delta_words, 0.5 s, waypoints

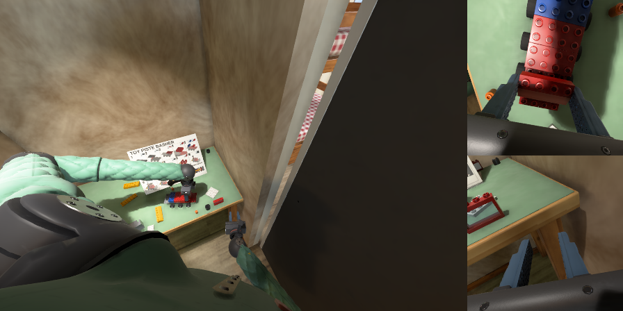R 5 920 409, -7 33 94, 100 5 6, 35. L -276 831 495, -18 98 -1, -5 1 100, 63. Base. Head 25 45. Camera 913, 0 71 70, 100 0 0

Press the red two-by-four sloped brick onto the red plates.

R right 0 L left 4 down 22 near 1 close 10 B500500500 E499500
